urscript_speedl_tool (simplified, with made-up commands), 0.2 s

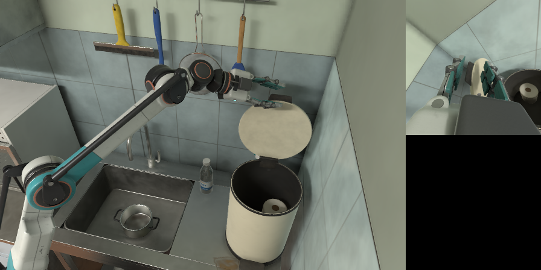R 220 492 767, 93 35 15, -16 72 -68, 48. Camera 1130, 0 65 76, 100 0 0

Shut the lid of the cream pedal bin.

speedl(in_tool([0.002, 0.002, 0.003, 0.00, 0.00, 0.00]), a=5)
rq_move(154)
